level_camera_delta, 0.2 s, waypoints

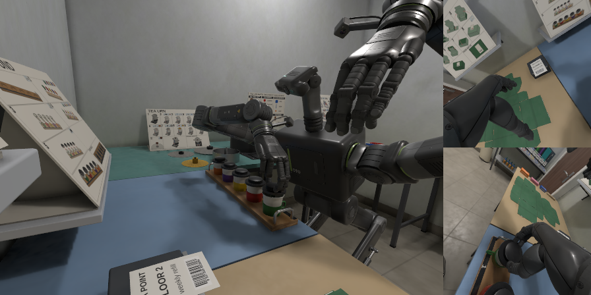R 156 221 553, 0 100 -2, 26 -2 -97, 41, tips 15 18 124, 23 74 125, 6 73 125, -10 43 56, -22 42 51. L 202 24 314, -1 100 0, 82 0 57, 96, tips 15 12 123, 21 -106 124, 4 -106 125, -13 -107 122, -28 -104 102. Base. Camera 327, 1 21 98, 100 -3 0

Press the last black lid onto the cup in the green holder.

R499506499500500500485t500512498i499494499m500493498r500500500l500500500 L500500500 B500500500
